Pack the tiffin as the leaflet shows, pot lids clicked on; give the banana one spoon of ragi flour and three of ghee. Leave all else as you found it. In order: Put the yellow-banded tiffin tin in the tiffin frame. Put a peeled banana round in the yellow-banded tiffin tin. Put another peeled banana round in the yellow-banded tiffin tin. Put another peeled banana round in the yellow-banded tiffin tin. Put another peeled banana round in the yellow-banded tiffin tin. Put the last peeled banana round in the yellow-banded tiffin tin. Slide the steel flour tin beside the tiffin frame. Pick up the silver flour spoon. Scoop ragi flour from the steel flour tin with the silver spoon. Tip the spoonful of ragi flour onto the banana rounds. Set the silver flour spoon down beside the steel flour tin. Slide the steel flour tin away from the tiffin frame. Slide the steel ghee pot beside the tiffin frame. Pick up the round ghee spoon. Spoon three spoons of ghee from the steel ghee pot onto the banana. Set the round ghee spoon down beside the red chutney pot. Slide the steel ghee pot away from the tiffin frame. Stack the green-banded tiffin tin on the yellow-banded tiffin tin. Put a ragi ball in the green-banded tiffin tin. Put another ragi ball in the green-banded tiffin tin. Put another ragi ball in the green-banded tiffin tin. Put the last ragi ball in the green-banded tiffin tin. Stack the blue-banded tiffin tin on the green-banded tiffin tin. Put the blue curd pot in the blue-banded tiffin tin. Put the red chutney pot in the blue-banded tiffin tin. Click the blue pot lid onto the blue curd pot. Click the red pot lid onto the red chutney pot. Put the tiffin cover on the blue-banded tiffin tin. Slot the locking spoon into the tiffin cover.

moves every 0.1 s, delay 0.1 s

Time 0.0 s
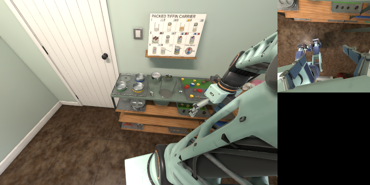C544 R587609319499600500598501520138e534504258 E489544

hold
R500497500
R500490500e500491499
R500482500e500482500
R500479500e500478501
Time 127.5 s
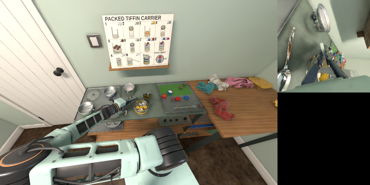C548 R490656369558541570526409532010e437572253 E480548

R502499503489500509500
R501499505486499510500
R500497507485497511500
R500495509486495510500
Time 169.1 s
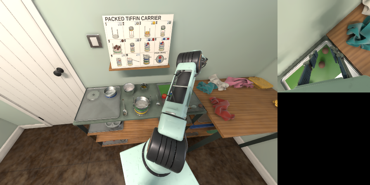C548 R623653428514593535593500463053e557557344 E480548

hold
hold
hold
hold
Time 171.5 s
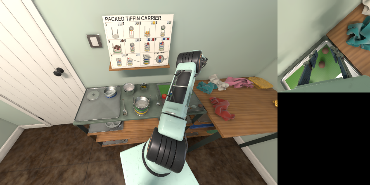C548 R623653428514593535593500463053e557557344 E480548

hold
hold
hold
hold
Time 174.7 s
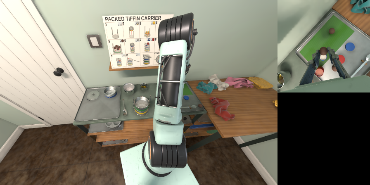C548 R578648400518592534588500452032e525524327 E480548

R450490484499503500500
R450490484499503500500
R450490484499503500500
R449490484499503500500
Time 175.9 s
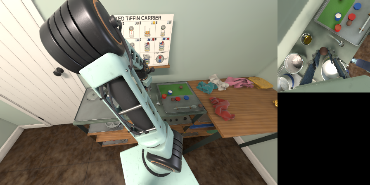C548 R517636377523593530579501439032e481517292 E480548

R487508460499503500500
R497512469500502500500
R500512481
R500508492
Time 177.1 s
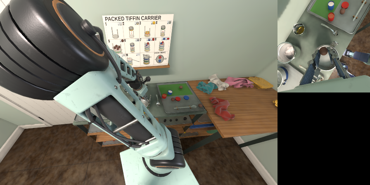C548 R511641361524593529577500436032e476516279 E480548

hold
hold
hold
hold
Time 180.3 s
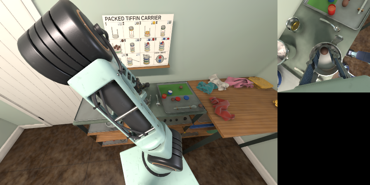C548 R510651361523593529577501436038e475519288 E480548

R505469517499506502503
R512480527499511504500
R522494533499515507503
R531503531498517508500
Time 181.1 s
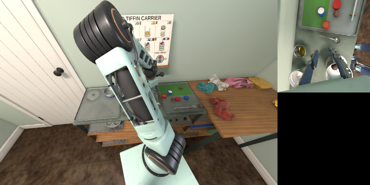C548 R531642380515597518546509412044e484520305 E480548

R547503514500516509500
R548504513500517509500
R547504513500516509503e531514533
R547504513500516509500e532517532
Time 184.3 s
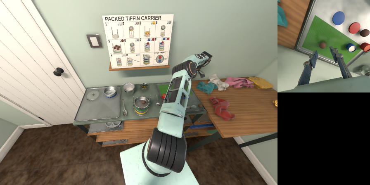C548 R611653418484598513436500423052e559573349 E480548

hold
hold
hold
hold
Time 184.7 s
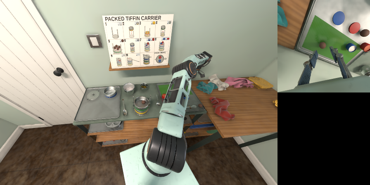C548 R611653418484598513436500423052e559573349 E480548

hold
hold
hold
hold
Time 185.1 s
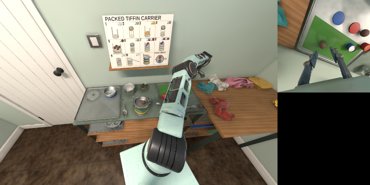C548 R611653418484598513436500423052e559573349 E480548

hold
hold
hold
hold
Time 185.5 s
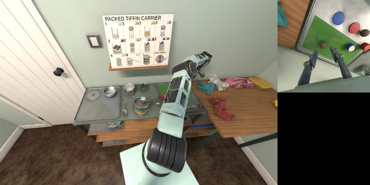C548 R611653418484598513436500423052e559573349 E480548

hold
hold
hold
hold
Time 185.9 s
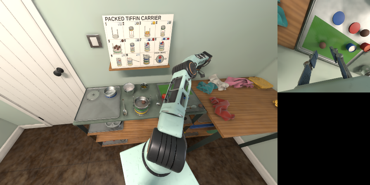C548 R611653418484598513436500423052e559573349 E480548

hold
hold
hold
hold
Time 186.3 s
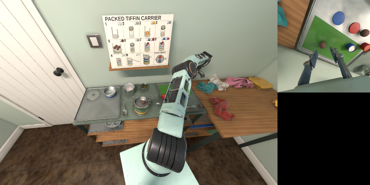C548 R611653418484598513436500423052e559573349 E480548

hold
hold
hold
hold
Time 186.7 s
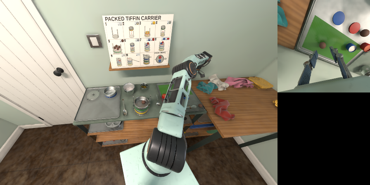C548 R611653418484598513436500423052e559573349 E480548

hold
hold
hold
hold
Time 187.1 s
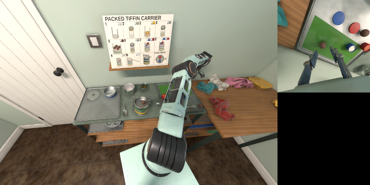C548 R611653418484598513436500423052e559573349 E480548

hold
hold
hold
hold
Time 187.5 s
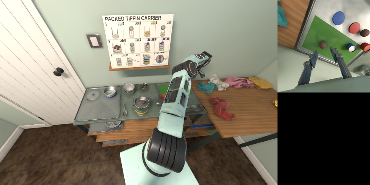C548 R611653418484598513436500423052e559573349 E480548

hold
hold
hold
hold
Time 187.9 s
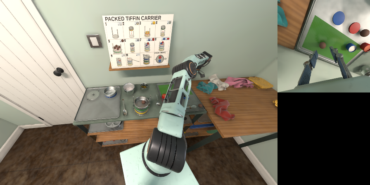C548 R611653418484598513436500423052e559573349 E480548

hold
hold
hold
hold
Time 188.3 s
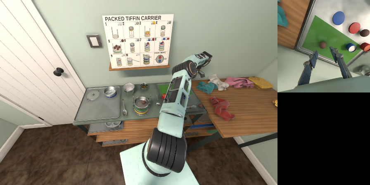C548 R611653418484598513436500423052e559573349 E480548

hold
hold
hold
hold
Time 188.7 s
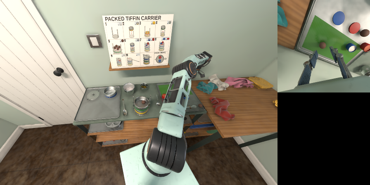C548 R611653418484598513436500423052e559573349 E480548

hold
hold
hold
hold
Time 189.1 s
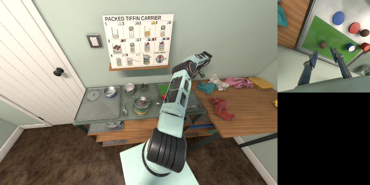C548 R611653418484598513436500423052e559573349 E480548

hold
hold
hold
hold
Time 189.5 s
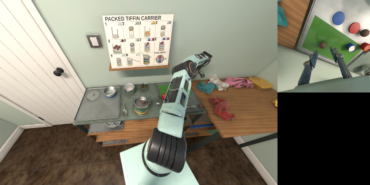C548 R611653418484598513436500423052e559573349 E480548

hold
hold
hold
hold
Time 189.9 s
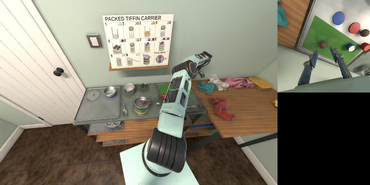C548 R611653418484598513436500423052e559573349 E480548

hold
hold
R501508500
R501517500
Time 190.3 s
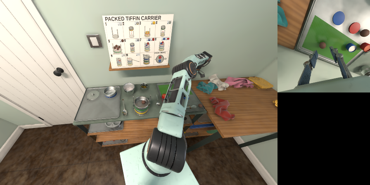C548 R611653418484598513436500423052e559573349 E480548

R501525500
R501527500
R500524500e501516504
R500516501
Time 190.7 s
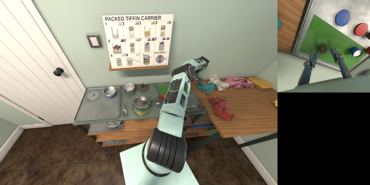C548 R611664418484598513436500423052e560578349 E480548

R500507501
hold
hold
R500500499500500500478
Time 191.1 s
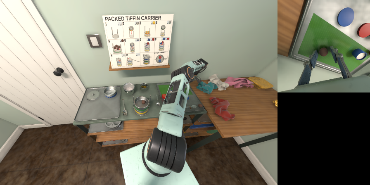C548 R611667418484598513436500423052e560581350 E480548

hold
hold
hold
hold
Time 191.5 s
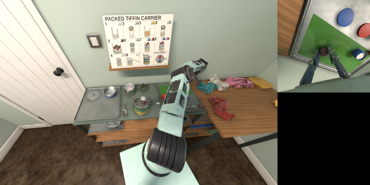C548 R611667418484598513436500423032e560580350 E480548

R500500500500500500496
hold
hold
R499498500
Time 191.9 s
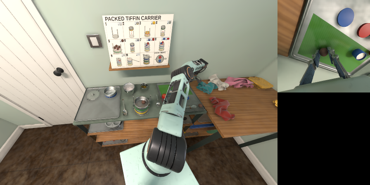C548 R611667418484598513436500423031e560580350 E480548

R496490497500498500500
R492481492501496501500
R480477484502490501500
R466479476502484501500
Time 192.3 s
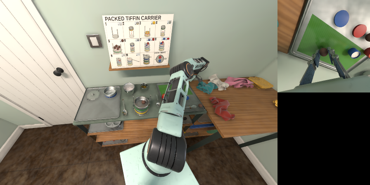C548 R609662415483598514439501421031e557575350 E480548

R459481471502481501500
R458483470502481502500e466461493
R458483471501481502500e469466491
R457484473501481502500e471468488
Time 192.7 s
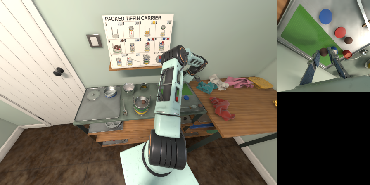C548 R591654403478597514463505407031e541555349 E480548

R456485474501481501500
R456486475500481501500
R453487478499481500500
R452488480499481499500
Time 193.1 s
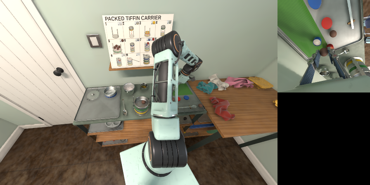C548 R572647392474596509490507401031e528541342 E480548

R451489482499482499500
R451490483498483499500e469482482
R451491484498483498500e469485482
R451492484498482498500
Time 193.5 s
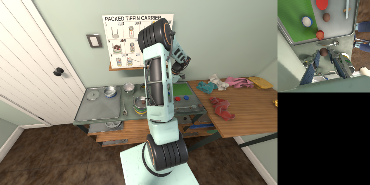C548 R550643384475597501517505402031e515531333 E480548

R451493483498482498500
R451493483498483499500
R450494481499483499500
R453495477499483499500
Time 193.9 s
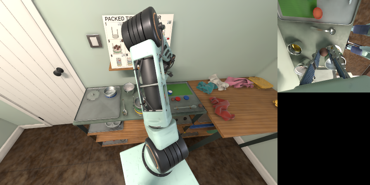C548 R528640377479597493543503410031e504523323 E480548

R457496472499482499500
R460497466499481499500e487486471
R468499462499483499500
R475500461499484499500
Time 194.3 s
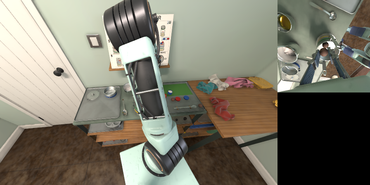C548 R509639363484598487566501425031e498517310 E480548

R484503470499488500500
R491506482499493500500
R497505492
hold
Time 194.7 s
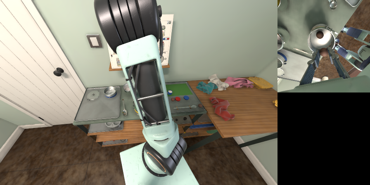C548 R503641352487598484577500436031e498513301 E480548

hold
hold
R499500500
hold
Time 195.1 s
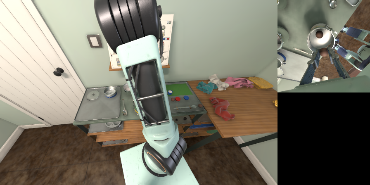C548 R503641352487598484577500436031e497513301 E480548

hold
hold
hold
hold
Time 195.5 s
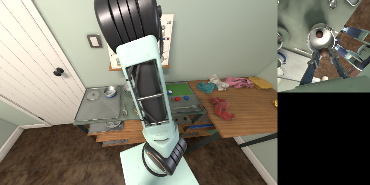C548 R503641352487598484577500436031e497513301 E480548

hold
hold
hold
R499509500
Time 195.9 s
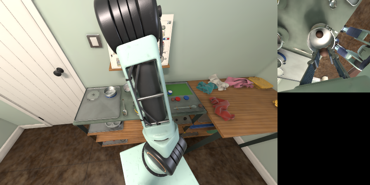C548 R503641352487598484577500436031e497513301 E480548

R498518500
R499525500
R500525499
R500521499
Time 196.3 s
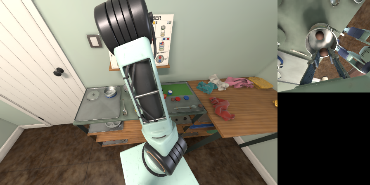C548 R503649352487598483577499436031e495516306 E480548

R500515500501500500514
R500507500501500500507
hold
R500500500
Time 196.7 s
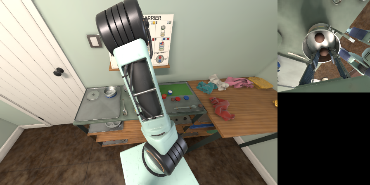C548 R503654352487598484576500436039e493518310 E480548

R500498500
R500489500
R501478499
R501468493
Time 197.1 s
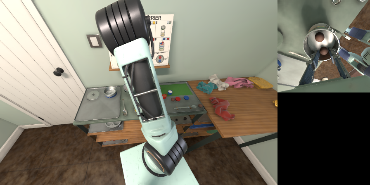C548 R503651352487598485576500436039e494517308 E480548

R504463484500500499500
R517472472501500498500
R532486467503500497500
R545497477503500496500
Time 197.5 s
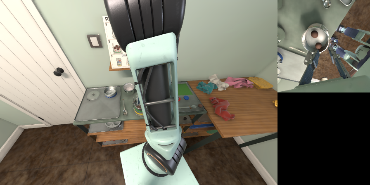C548 R508639343488598487577500436039e503508294 E480548

R552502491503500496500
R556505502503500496500
R556506507503500496503e499505516
R557506511503500496500e496507523
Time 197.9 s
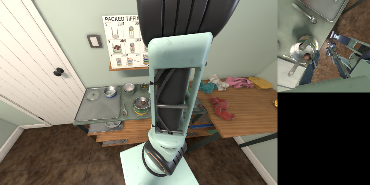C548 R530639340493599493577501436039e513505289 E480548

R556506512504500496500e500508527
R556507512504500496500e505509528
R557507512504500496500
R556507512503500496500
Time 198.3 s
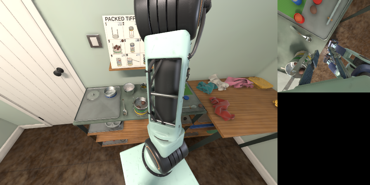C548 R554642345497600498576501436042e513508300 E480548

R555506511503500496500
R555507511504500496500
R555507511505500496500
R555506511504500496500
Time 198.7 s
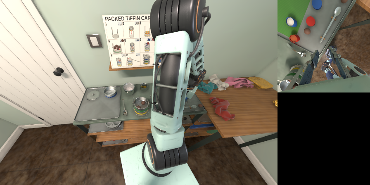C548 R578645349502600503576500436042e522514312 E480548

R555506512504500496500
R554506512504500497500e528516519
R555506512504500497503e530517517
R555506512505500496500e532517514
